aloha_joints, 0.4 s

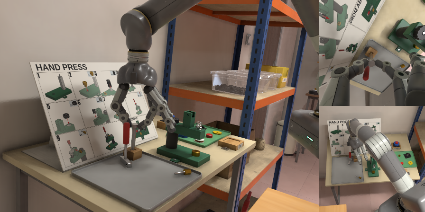R joints -26 36 -34 96 5 67 146, 624 6 114, -3 0 -100, -100 2 3, 16, tips 0 -22 175, 30 108 170, 0 18 177, -30 109 169. Torso joints 705. Camera 508 816 343, 6 -98 -21, -99 -8 9
[-0.454, 0.631, -0.598, 1.675, 0.085, 1.166, 2.553, 0.11, 0.000, -0.022, 0.175, 0.030, 0.108, 0.170, 0.000, 0.018, 0.177, -0.030, 0.109, 0.169, 0.705]

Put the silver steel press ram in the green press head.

[-0.464, 0.605, -0.613, 1.657, 0.049, 1.219, 2.550, 0.01, 0.000, -0.011, 0.171, 0.030, 0.099, 0.175, 0.000, 0.001, 0.171, -0.030, 0.096, 0.176, 0.705]
